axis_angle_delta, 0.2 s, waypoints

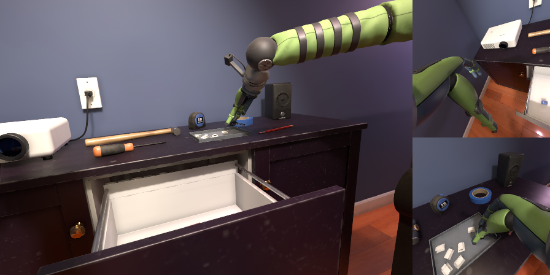R 599 -683 851, 54 -5 -84, -9 -100 0, 17, tips 16 18 147, 15 63 143, 7 37 68. L 670 -70 1054, 0 0 -100, -100 0 0, 118, tips 15 27 141, 23 -110 144, 6 -110 144. Camera 364 0 965, 43 -87 -23, -90 -42 -7

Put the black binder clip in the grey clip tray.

right position: 0.4 -1.0 -1.5; rotation: -0.85 -0.45 -0.28 0.3; gripper: 0.2; thumb: -0.1 1.5 0.0; index: 0.2 -1.5 -0.5; middle: 0.1 0.0 -0.2
left position: 0.0 0.1 0.0; rotation: -0.70 -0.70 0.12 0.1
